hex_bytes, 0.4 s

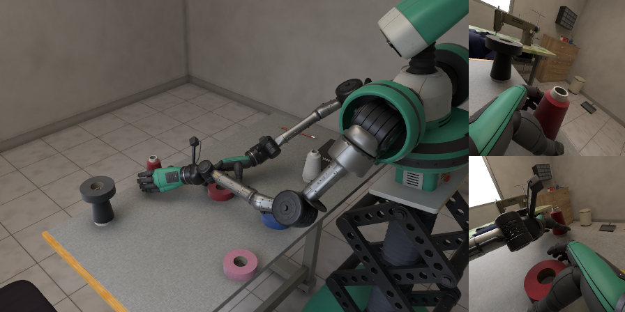R -36 839 1136, -34 57 -75, -94 -18 29, 96, tips 15 -10 123, 21 105 124, 4 107 124, -12 105 121, -28 103 103. L -261 823 1182, -50 51 70, 85 13 52, 79, tips 15 0 125, 21 -94 125, 4 -93 125, -13 -94 122, -28 -95 107. Camera 1615, 0 53 85, 100 -1 0

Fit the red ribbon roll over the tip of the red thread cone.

80080080080080080022F7FC8328067FF7A580680178580B8017668078017AC8307FF80180680080080082480176380380089380080188B80480089980080387C808
